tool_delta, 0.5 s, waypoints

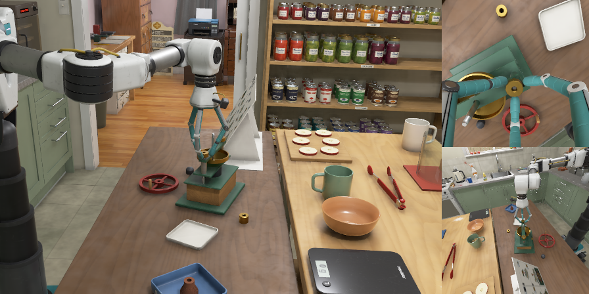R -36 519 1268, 0 100 0, -98 0 -21, 29, tips 0 -21 199, 18 11 199, -19 10 199. Base. Camera 700, 1 37 93, 100 -3 0

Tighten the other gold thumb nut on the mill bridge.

R499500500501500475478t500511497i486491495m514493496 B500500500
